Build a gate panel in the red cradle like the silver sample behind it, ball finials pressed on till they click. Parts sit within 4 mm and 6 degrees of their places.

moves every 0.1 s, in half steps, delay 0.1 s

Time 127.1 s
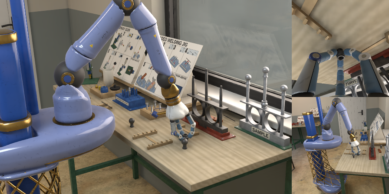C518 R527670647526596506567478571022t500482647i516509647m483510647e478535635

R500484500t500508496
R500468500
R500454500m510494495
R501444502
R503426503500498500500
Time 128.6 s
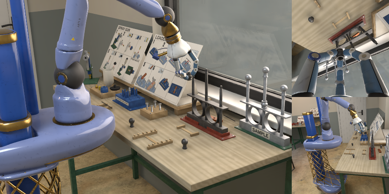C518 R534604663535592516548468582020t500482646i515509646m484509646e441516630

R550448550503488491500
R558480547502492493500e557518487
R562502546503494495500i490494495m511495495
R559516537
R546520530
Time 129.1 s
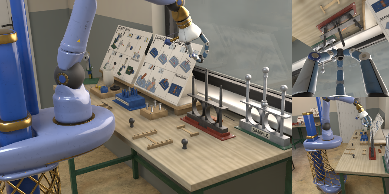C518 R549596675538590521538464585020t500482646i515509646m484509646e455521628

R525514515
R509506503
R500500500
hold
hold
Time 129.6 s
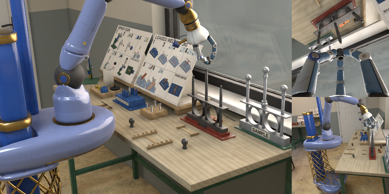C518 R554599678538590521538463585020t500482646i515508646m484509646e459523629

hold
R493506504497502497500
R488514510494502493500
R486518510494502493500
R489520505
